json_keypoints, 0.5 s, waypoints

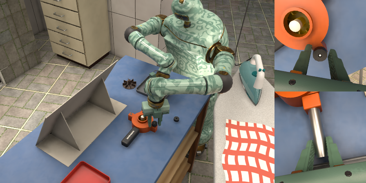R 563 176 840, 53 19 -83, 33 -94 0, 24. L 672 305 868, 0 1 -100, -88 47 0, 33. Base. Camera 1200 868 1722, -46 -60 -66, -79 61 0
{"right": {"points": [499.7, 153.0, 938.8, 556.2, 196.3, 839.7, 570.7, 155.2, 839.6]}, "left": {"points": [671.4, 304.3, 988.0, 648.0, 317.8, 868.1, 695.2, 292.8, 867.9]}, "base": [0.0, 0.0, 0.000]}

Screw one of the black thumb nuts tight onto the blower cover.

{"right": {"points": [499.5, 153.0, 938.6, 560.4, 185.3, 839.9, 567.1, 166.2, 839.8]}, "left": {"points": [670.7, 304.2, 988.6, 648.9, 290.6, 868.4, 693.5, 319.8, 868.8]}, "base": [0.0, 0.1, 0.000]}
